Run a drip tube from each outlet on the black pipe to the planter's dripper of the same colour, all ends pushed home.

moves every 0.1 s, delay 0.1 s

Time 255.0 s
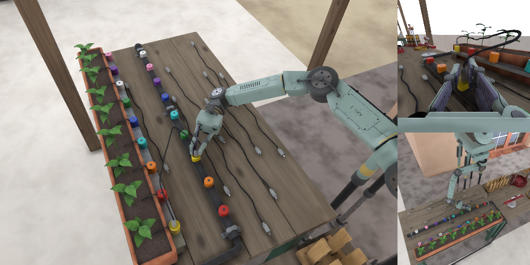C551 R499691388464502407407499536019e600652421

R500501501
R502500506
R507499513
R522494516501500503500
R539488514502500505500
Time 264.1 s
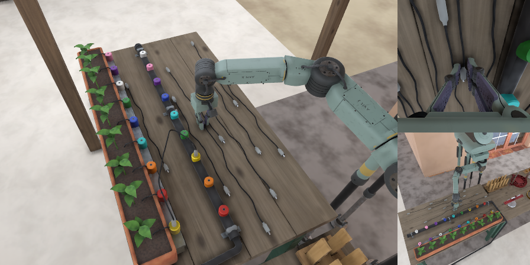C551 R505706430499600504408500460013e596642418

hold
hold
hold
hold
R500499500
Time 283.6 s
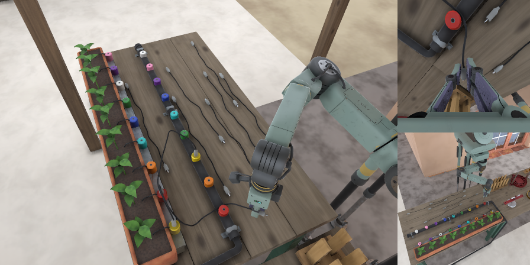C551 R540688334503600497530502595011e587637411

R483487504491446506500e498530506
R484489504486448510500e505536511
R485491503482449515500
R485492503479452519500
R486493502478457523500
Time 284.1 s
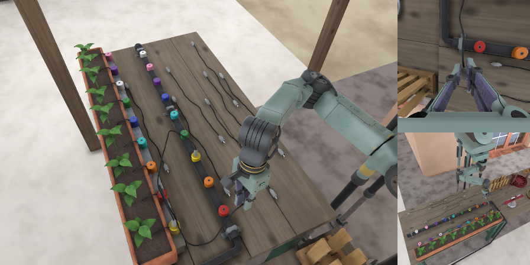C551 R532681336498598479441515579011e587652414

R486493502478462525500
R488494502481471522500
R491496501486482516500
R495498500492491510500
R498499500497496504500
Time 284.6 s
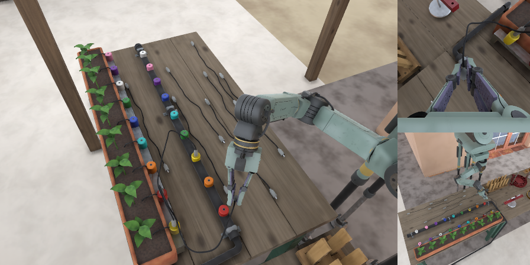C551 R526678337486581443404504528011e595676418

R500499500499499501500
R500500500
hold
R500501499500499500500
R502503497497497500500e504502502
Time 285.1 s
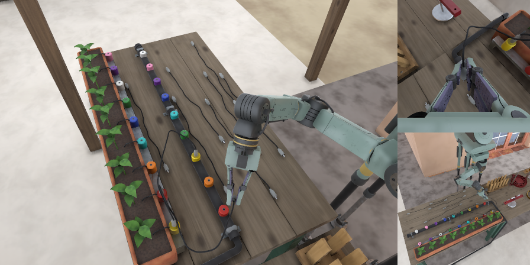C551 R525677337485579440403500525011e596678418

R506506492491493500500e510502505
R509508489484490501500e517503508
R509508487478489502500e523505510
R505506490473492504500e530506512
R499504495469497505500e534507512
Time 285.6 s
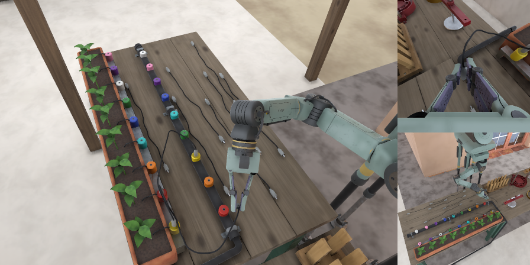C551 R527680334491569428401502514011e602680421

R491502504469504506500e535507511
R485503513472510507500e534507509
R482505519477513506500e531507507
R483506520484513504500e525505505
R488506515491510502500e516502503
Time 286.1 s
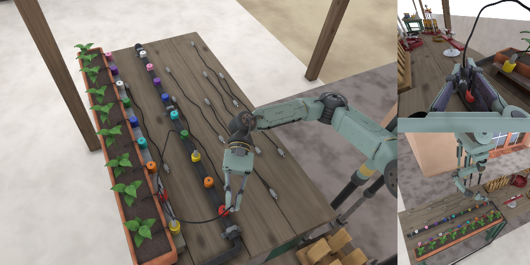C551 R523682336481521404402499519011e619683426

R493504508496505501500e507501501
hold
R500500500
hold
hold
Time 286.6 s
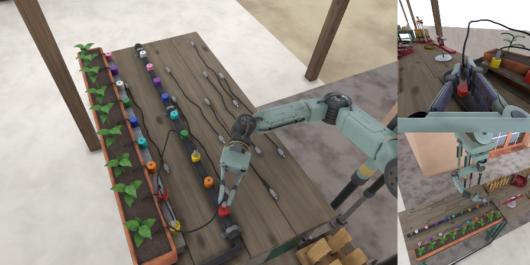C551 R520684340472512405404499528011e623684426

hold
hold
hold
hold
hold
